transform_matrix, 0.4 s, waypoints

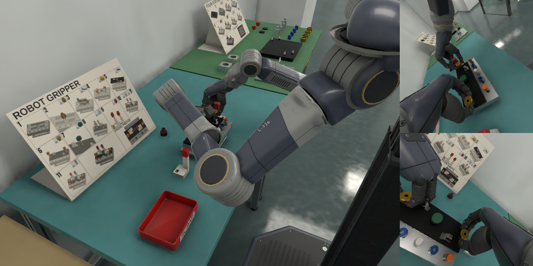R 473 -82 102, -1 0 -100, 100 -2 -1, 20, tips 14 29 125, 25 64 126, 7 63 126, -10 43 56, -22 42 51. L 474 80 102, 0 1 -100, -5 100 1, 16, tips 15 -31 124, 24 -62 126, 6 -62 125, -10 -43 56, -22 -42 51. Base. Camera 125 748 701, 35 -71 -62, -90 -44 1
right matrix: 0.017 1.000 -0.007 0.473 1.000 -0.017 0.001 -0.082 0.001 -0.007 -1.000 0.102; gripper: 0.020; thumb: 0.014 0.029 0.125; index: 0.025 0.064 0.126; middle: 0.007 0.063 0.126; ring: -0.010 0.043 0.056; little: -0.022 0.042 0.051
left matrix: -0.999 -0.053 -0.002 0.474 -0.053 0.999 0.008 0.080 0.002 0.008 -1.000 0.102; gripper: 0.016; thumb: 0.015 -0.031 0.124; index: 0.024 -0.062 0.126; middle: 0.006 -0.062 0.125; ring: -0.010 -0.043 0.056; little: -0.022 -0.042 0.051
base: 0.000 0.000 0.000

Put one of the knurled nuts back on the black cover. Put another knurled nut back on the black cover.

right matrix: 0.576 0.817 0.000 0.474 0.817 -0.576 -0.001 -0.080 0.000 0.001 -1.000 0.102; gripper: 0.022; thumb: 0.017 0.028 0.124; index: 0.023 0.068 0.125; middle: 0.007 0.067 0.125; ring: -0.011 0.043 0.055
left matrix: -0.857 0.516 0.003 0.475 0.516 0.857 -0.001 0.080 -0.003 0.001 -1.000 0.102; gripper: 0.002; thumb: 0.016 -0.040 0.122; index: 0.023 -0.056 0.124; middle: 0.006 -0.057 0.123; ring: -0.010 -0.044 0.056; little: -0.021 -0.041 0.051
